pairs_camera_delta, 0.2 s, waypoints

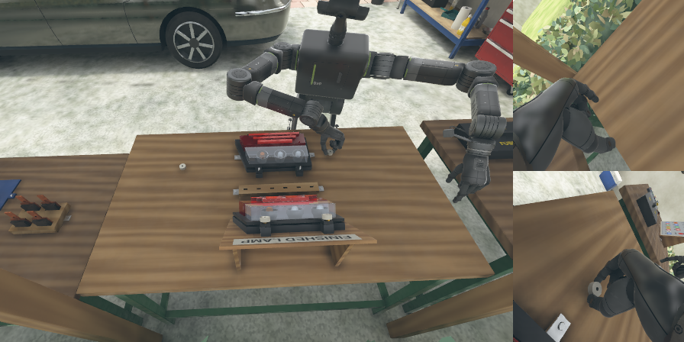R 308 -83 1042, 8 80 59, 95 -23 18, 10, tips 15 28 124, 16 63 125, 7 44 68, -10 41 60, -21 40 55. L 676 64 858, 0 63 78, 21 -76 62, 47, tips 15 -5 125, 15 -89 126, 6 -43 74, -10 -40 66, -21 -39 60. Base. Camera 783, -1 -63 -77

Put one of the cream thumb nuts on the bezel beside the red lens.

R: position x=-5 y=-45 z=+21 rotation rx=+0.0 ry=+0.0 rz=-0.1 grip=-10 thumb thumb_x=+1 thumb_y=+7 thumb_z=-1 index index_x=+1 index_y=-7 index_z=-2 middle middle_x=+0 middle_y=+0 middle_z=-2 ring ring_x=+0 ring_y=+1 ring_z=-3 little little_x=+0 little_y=+0 little_z=-2 | L: position x=+0 y=+0 z=+0 thumb thumb_x=+0 thumb_y=+0 thumb_z=+0 index index_x=+0 index_y=+0 index_z=+0 middle middle_x=+0 middle_y=+0 middle_z=+0 ring ring_x=+0 ring_y=+0 ring_z=+0 little little_x=+0 little_y=+0 little_z=+0 | base forward=+0 left=+0 turn_left=+0.0
